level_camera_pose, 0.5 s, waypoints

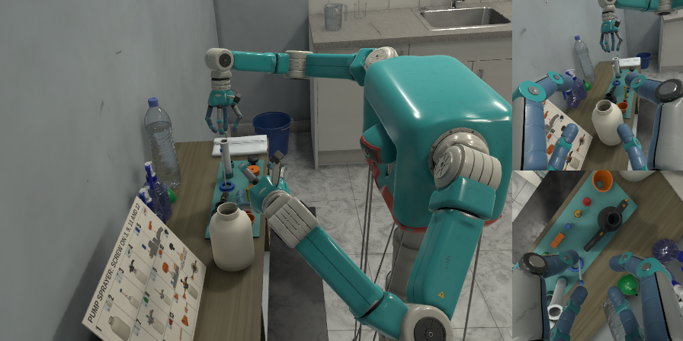R -158 700 1377, -3 97 -25, -99 0 12, 47, tips 0 -35 123, 25 0 123, 0 25 123, -25 0 123. L -48 581 885, -33 17 93, 77 -51 37, 73, tips 0 45 123, 41 0 123, 0 -41 123, -41 0 123. Base. Camera 981, -4 53 85, 100 8 0
R460675594497597475401500512047t500500500i500500500m500500500r500500500 L488645471467517593577449537073t500500500i500500500m500500500r500500500 B500500500

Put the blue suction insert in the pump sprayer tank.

R452687607498600500401498512005t500518496i483500494m500483494r517500494 L473655491502501600584445499074t500498500i502500500m500498500r498500500
